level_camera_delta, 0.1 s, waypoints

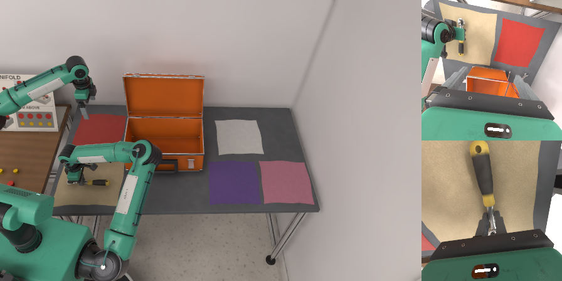R -512 1296 787, 0 100 0, 4 0 -100, 15. L -456 990 978, 0 100 -1, -3 1 100, 110. Base. Camera 1329, 6 77 64, 100 -8 0

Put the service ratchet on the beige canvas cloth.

R500508500500500500485 L500500500501501500500 B500500500
